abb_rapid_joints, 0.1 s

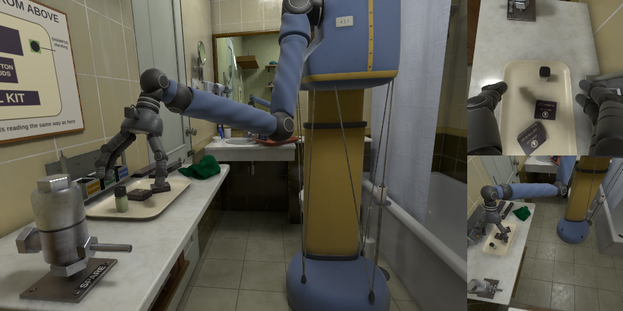R joints 25 7 49 91 -26 -88 71, 777 -734 80, 45 -15 -88, -13 -99 9, 134, tips 0 -84 177, 15 74 178, -15 72 178. Torso joints 942. Base. Camera 1367 -398 254, -97 -12 -21, -11 99 -4
MoveAbsJ [25.3,7.3,48.9,90.9,-25.7,-88.2,71.3], vmax, fine, tool0;
g_MoveTo 134.3;
Set_thumb [0.0,-83.8,177.0];
Set_index [15.2,73.8,178.1];
Set_middle [-15.2,72.2,178.1];
Set_torso [941.6];
Set_base [0.0,0.0,0.0];

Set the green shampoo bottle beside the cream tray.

MoveAbsJ [25.6,6.3,50.1,91.4,-25.6,-83.3,71.1], vmax, fine, tool0;
g_MoveTo 114.5;
Set_thumb [0.0,-73.8,177.0];
Set_index [15.2,61.8,178.1];
Set_middle [-15.2,60.2,178.1];
